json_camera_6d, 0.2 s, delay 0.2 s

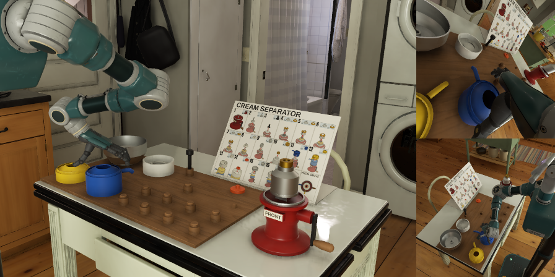R -352 94 1377, -2 97 26, 98 -4 21, 96, tips 15 -36 106, 21 130 107, 4 130 108, -12 130 104, -31 124 84. Camera 1329, 2 -96 -27
{"arm": {"position": [-0.352, 0.094, 1.377], "rotation": [-0.218, -0.256, 0.942, 0.976, -0.040, 0.215], "gripper": 0.096, "thumb": [0.015, -0.036, 0.106], "index": [0.021, 0.130, 0.107], "middle": [0.004, 0.130, 0.108], "ring": [-0.012, 0.130, 0.104], "little": [-0.031, 0.124, 0.084]}}

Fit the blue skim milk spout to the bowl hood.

{"arm": {"position": [-0.352, 0.119, 1.383], "rotation": [-0.218, -0.258, 0.941, 0.976, -0.041, 0.215], "gripper": 0.096, "thumb": [0.015, -0.036, 0.107], "index": [0.021, 0.130, 0.107], "middle": [0.004, 0.130, 0.108], "ring": [-0.012, 0.131, 0.104], "little": [-0.031, 0.125, 0.083]}}
